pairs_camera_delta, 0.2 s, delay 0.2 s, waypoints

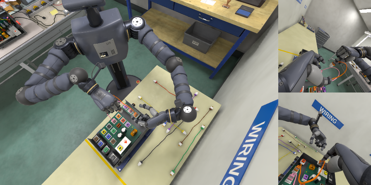R -100 75 607, 36 59 72, 68 37 -64, 0, tips 15 38 124, 16 53 126, 7 45 63, -10 42 56, -22 42 51. L -8 91 602, -77 -36 54, 57 -75 32, 33, tips 15 -14 124, 15 -79 126, 6 -44 74, -10 -40 66, -21 -39 60. Base. Camera 862, -8 -43 -90

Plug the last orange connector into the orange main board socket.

R: position x=-33 y=-4 z=+23 rotation rx=+3.8 ry=-4.3 rz=+1.8 grip=+1 thumb thumb_x=+0 thumb_y=+11 thumb_z=-3 index index_x=+2 index_y=-10 index_z=-4 middle middle_x=+0 middle_y=+0 middle_z=+0 ring ring_x=+0 ring_y=+0 ring_z=+0 little little_x=+0 little_y=+0 little_z=+0 | L: position x=+16 y=-10 z=+12 rotation rx=-9.9 ry=+12.5 rz=-3.5 grip=-1 thumb thumb_x=+0 thumb_y=+0 thumb_z=+0 index index_x=+0 index_y=+0 index_z=+0 middle middle_x=+0 middle_y=+0 middle_z=+0 ring ring_x=+0 ring_y=+0 ring_z=+0 little little_x=+0 little_y=+0 little_z=+0 | base forward=+0 left=+0 turn_left=+0.0
